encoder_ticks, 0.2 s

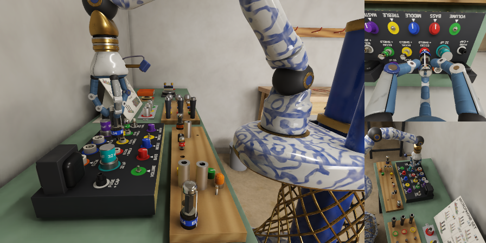R joints -24 38 -23 74 15 72 -61, 592 90 184, -2 0 -100, 49 87 -1, 25, tips 0 -20 146, 19 10 147, -18 10 147. Torso joints 554. Base. Camera 435 577 318, -5 -95 -32, -100 5 1
1778,2481,1782,2890,2219,2867,1356,25,0,-20,146,19,10,147,-18,10,147,554,0,0,2048

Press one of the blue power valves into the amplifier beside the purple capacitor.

1856,2567,1784,2741,2235,2924,1348,11,0,-17,145,15,9,145,-14,8,145,554,0,0,2048
